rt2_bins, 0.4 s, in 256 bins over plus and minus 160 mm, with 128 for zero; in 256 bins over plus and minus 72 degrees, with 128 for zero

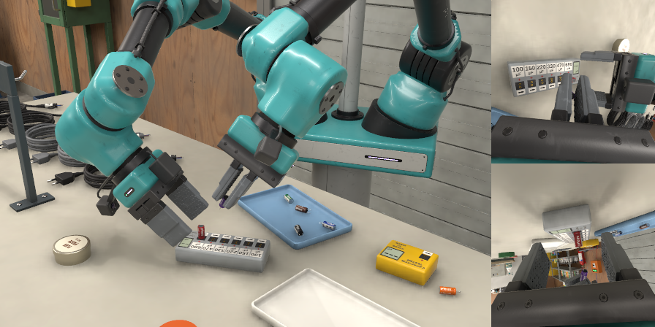R 783 -93 57, -8 70 -71, -99 -11 1, 68. L 783 -28 108, 36 -49 -79, -4 -86 51, 8. Camera 1389 225 435, -86 -32 -39, -35 94 -1

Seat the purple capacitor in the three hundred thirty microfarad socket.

0 128 129 117 128 128 128 72 126 132 124 155 125 137 255
